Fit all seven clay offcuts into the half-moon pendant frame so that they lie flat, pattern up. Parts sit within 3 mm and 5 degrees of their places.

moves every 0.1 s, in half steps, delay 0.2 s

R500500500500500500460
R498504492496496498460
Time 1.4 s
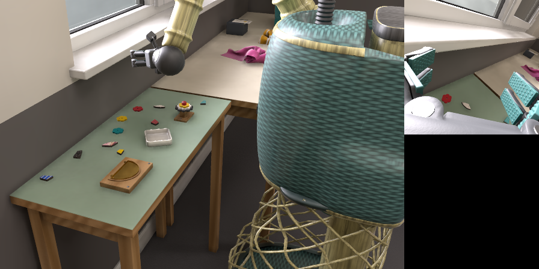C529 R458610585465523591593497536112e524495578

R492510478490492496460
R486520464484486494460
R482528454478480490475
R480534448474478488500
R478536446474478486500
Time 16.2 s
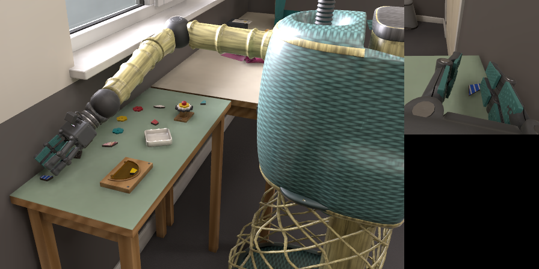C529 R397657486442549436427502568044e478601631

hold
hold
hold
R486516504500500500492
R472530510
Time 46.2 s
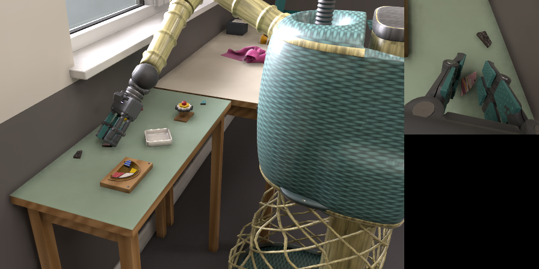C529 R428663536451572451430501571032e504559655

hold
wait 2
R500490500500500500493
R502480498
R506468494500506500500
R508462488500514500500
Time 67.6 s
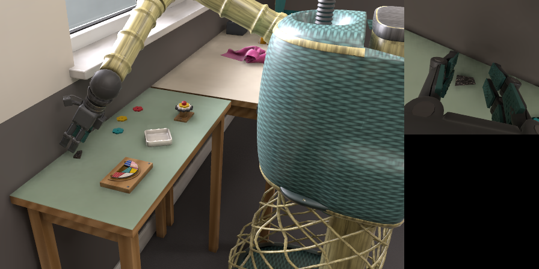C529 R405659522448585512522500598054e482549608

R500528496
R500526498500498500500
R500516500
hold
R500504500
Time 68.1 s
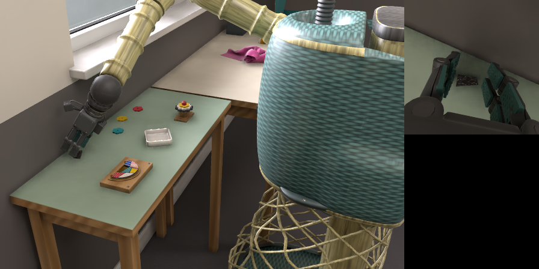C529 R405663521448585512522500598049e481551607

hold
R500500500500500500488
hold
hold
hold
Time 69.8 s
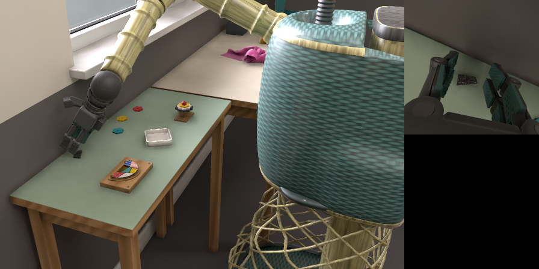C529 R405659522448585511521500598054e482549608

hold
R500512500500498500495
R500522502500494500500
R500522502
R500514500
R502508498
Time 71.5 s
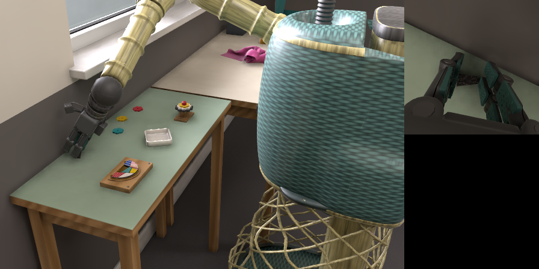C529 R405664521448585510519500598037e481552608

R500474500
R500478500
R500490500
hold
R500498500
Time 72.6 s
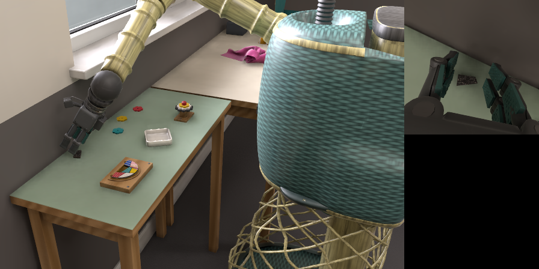C529 R405660522447585509518500598054e482550609

hold
R500504498
hold
R500500500500500500488
hold
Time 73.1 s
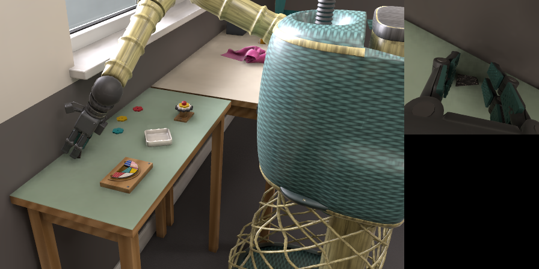C529 R404664522447585508515500599050e481552609

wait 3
R500500500500500500497
hold
hold
R502490500
R502480498500498500500
R508472494500492500500
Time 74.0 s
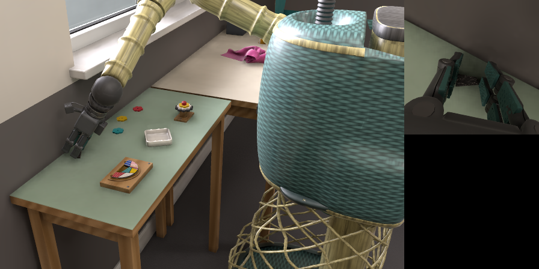C529 R404664522447585508515500599040e481552610

R518468490500484500500
R526470484500474500500
R530478478500466500500
R532488478500462500500
R530494480500462500500
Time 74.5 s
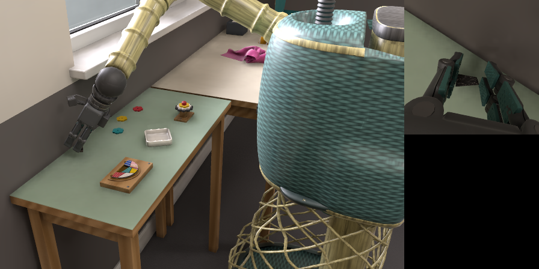C529 R408657520446584501503500600040e484548613

R528498480500462500500
R528498478500462500500
R528498478500462500500
R526496480500462500500
R526496482500462500500
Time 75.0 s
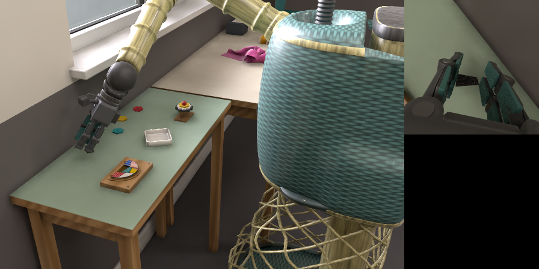C529 R416655514449584482467500594040e487547620

R526496482500464500500
R526498480500464500500
R526498482498462500500
R524498482498462498500
R524498484500462498500
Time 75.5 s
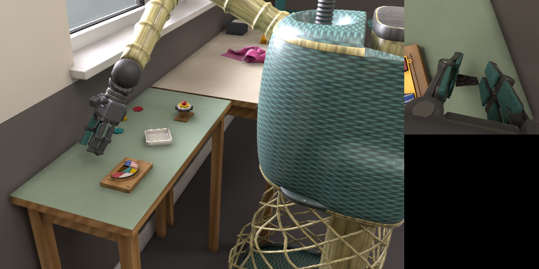C529 R424654508458584466436499577040e489547625

R524498482500462500500
R524498484500462500500
R522498486500462500500
R520498486500462500500
R520498486500462500500
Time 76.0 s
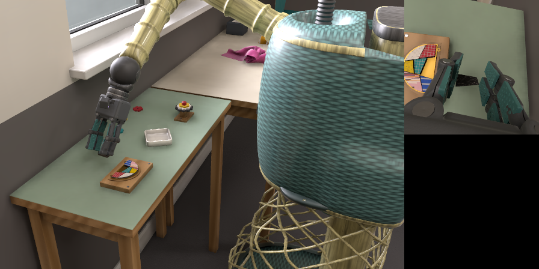C529 R430654504473584453413500549040e489553631

R522498486500462500500
R522498486500462500500
R520498486500462500500
R518498486500462500500
R518498486500462500500
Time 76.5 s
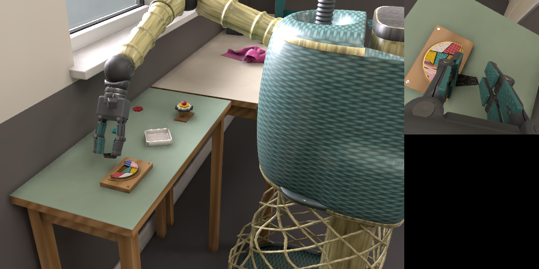C529 R436653500492584446401500515040e486569637

R516498488500462498500
R516498488500462498500
R516498488500462500500
R516498488500462500500
R516498490500462500500
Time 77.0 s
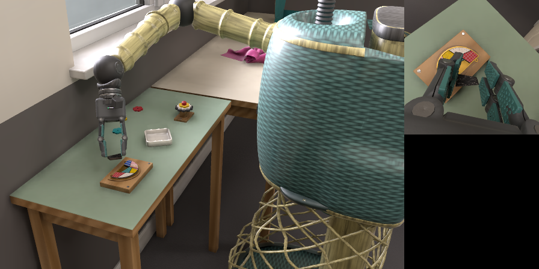C529 R441652497512584447402501479040e482583636

R514498490500464500500
R514500490502464500500
R512498490502462500500
R510504492500462500500
R508510494500464498500
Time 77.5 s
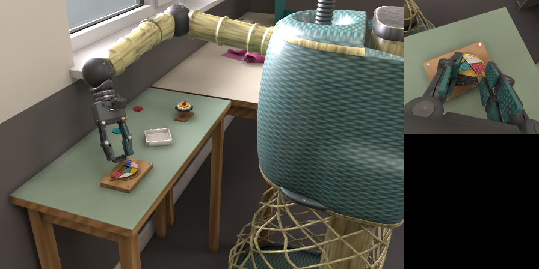C529 R445651494530584454416500446040e478591629

R504516494500470498500
R502520496502478500500
R500518498502488500500
R500512500
R500506502
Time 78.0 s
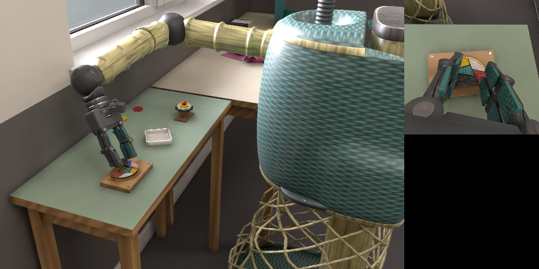C529 R447655492543583466436501423040e474596621

R500502500
hold
hold
R500502500
R500506500
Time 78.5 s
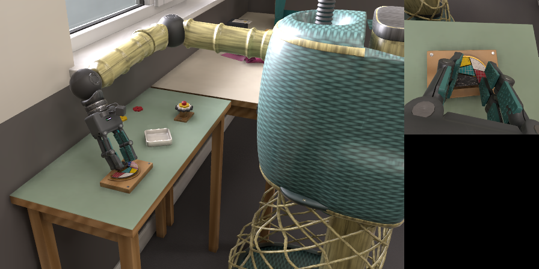C529 R447656492544584467438501422040e474597620

R500508500
R500506500
R504504500
R506502500
hold
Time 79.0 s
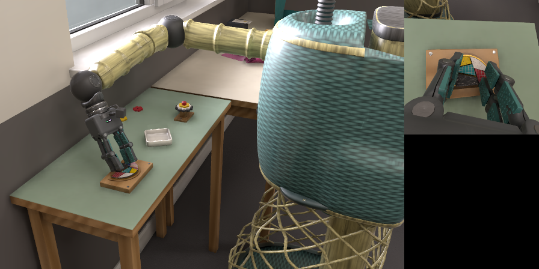C529 R447658492544584467438501422040e474598620

R502500498
hold
R500500498
hold
R500500500500500500505
R500500500
hold
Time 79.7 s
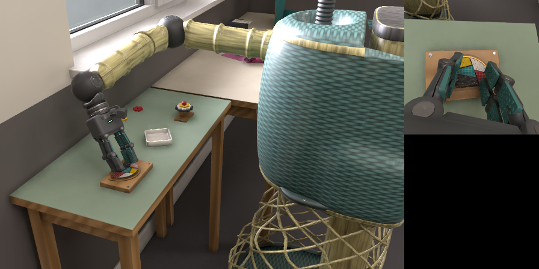C529 R448658492544584467438501422040e474598620

hold
hold
hold
R500488500
R502478500
R508478502
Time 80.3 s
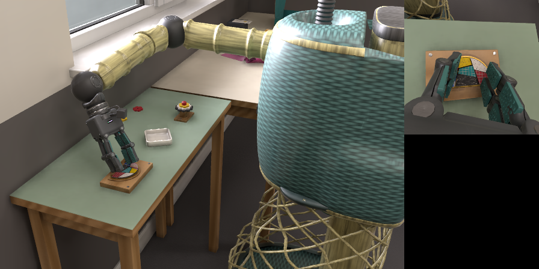C529 R448658492544584467438501422045e474598620

R518486506500500500460
R530496510500500500460
R538504512500500500460
R526516506500500500473
R508524502
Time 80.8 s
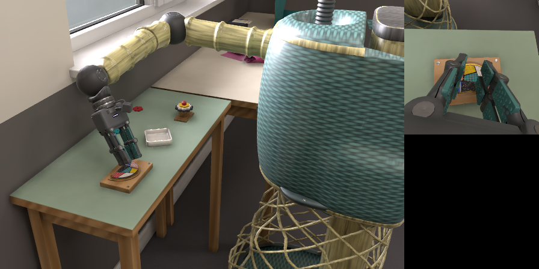C529 R453654494543584467438501422014e475596623

R500520500
R500510500
R498502498
R494500498
R494500498
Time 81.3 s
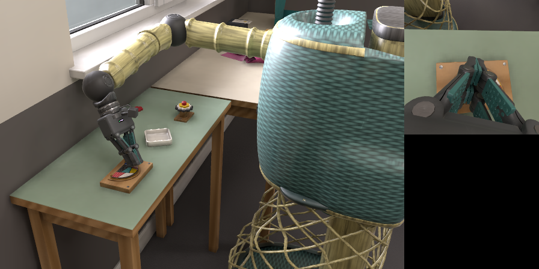C529 R455659494543584466438501422000e475598625

hold
R498500500
hold
hold
R500498500
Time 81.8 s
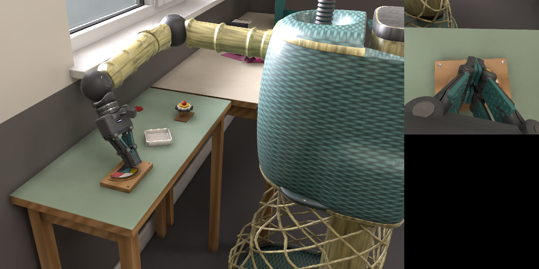C529 R453659494543584466438501422000e475598624

R500490500
R500484500500500500540
R500484498500500500540
R500486498500500500540
R500492500500500500530
hold
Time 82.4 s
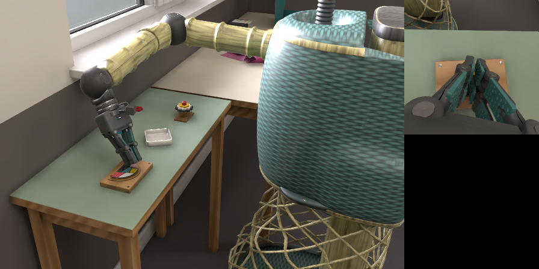C529 R453656494543584466437501422014e475597624

hold
hold
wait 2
R502492500
R502482500500500500540
R508460500500500500540
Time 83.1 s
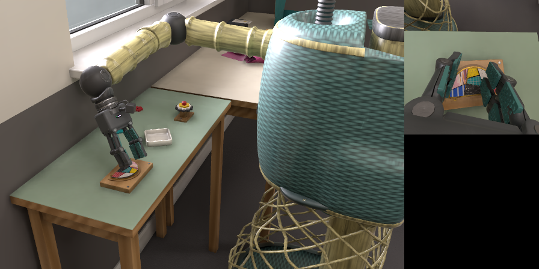C529 R453655494543584466437501422044e475596624

R518438500500500500540
R536422502500500500540
R550418502500500500531e514446516
R550436502
R540458502
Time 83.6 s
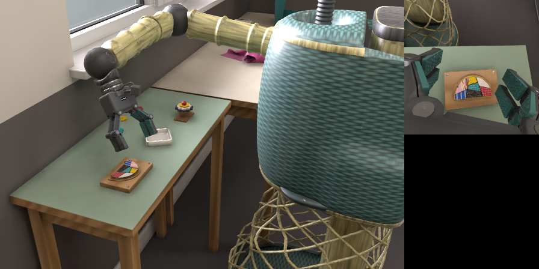C529 R459640494543584466437501422102e477589626

R520482502
hold
hold
hold
hold
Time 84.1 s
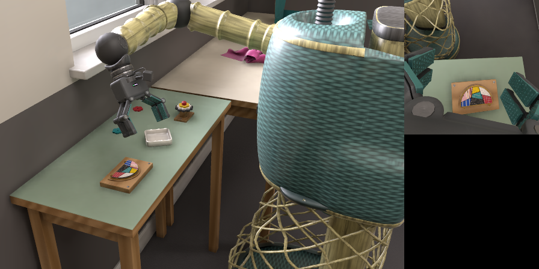C529 R466632495543584466437501422112e479582629

hold
hold
hold
hold
hold
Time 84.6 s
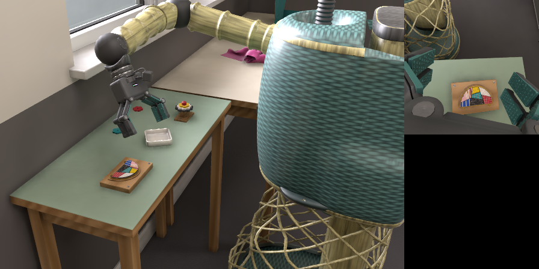C529 R466632495543584466437501422112e479582629

hold
hold
